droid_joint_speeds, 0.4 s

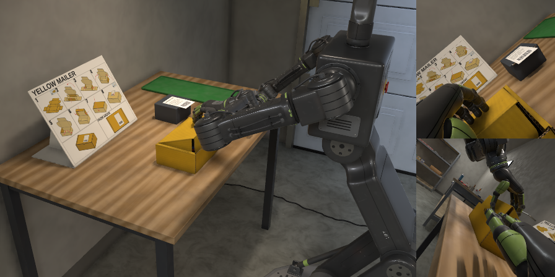R joints 59 59 -105 72 4 58 48, 427 -244 818, 12 59 -80, 18 78 60, 29, tips 56 104 74, 27 143 97, 5 153 102, -17 142 101, -40 122 85. L joints 64 15 -94 104 5 -79 89, 502 -59 909, 36 -8 -93, -91 17 -37, 63, tips 16 -7 125, 21 -85 125, 4 -85 125, -13 -79 121, -27 -81 109. Torso joints 458. Base. Camera -127 1270 1655, 37 -79 -48, -90 -43 1

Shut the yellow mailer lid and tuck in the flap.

[-0.01, 0.00, 0.00, 0.00, 0.00, 0.00, -0.01, 0.69, 0.000, 0.000, 0.000, 0.000, 0.000, 0.000, 0.000, 0.000, 0.000, 0.000, 0.000, 0.000, 0.000, 0.000, 0.000, 0.13, 0.06, 0.19, 0.01, 0.74, -0.07, -0.26, 0.20, -0.001, 0.020, 0.000, 0.001, -0.027, 0.000, 0.001, -0.027, 0.000, 0.000, -0.031, -0.001, 0.000, -0.022, -0.003, 0.003, 0.000, 0.000, 0.000]
